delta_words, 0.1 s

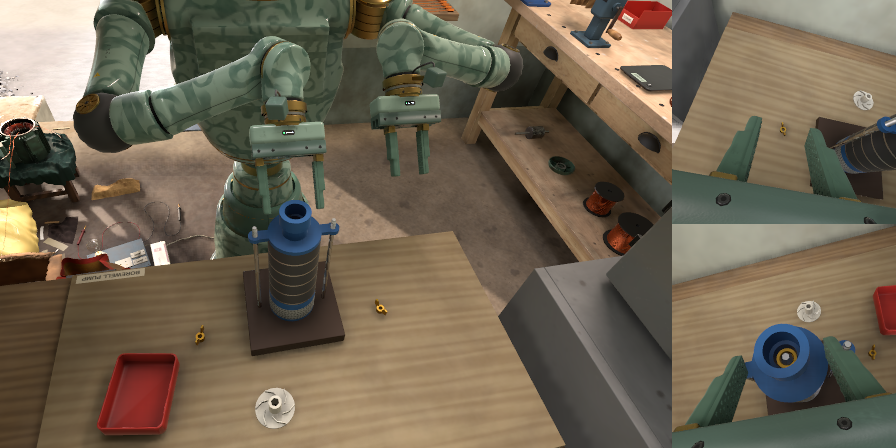R -19 477 464, 16 71 -68, -97 1 -22, 72. L 175 470 562, 16 70 -70, -97 0 -23, 42. Base. Camera 782, 7 74 67, 100 -10 0

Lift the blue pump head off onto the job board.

R right 2 down 10 near 10 tipaway 0 L right 0 B500500500
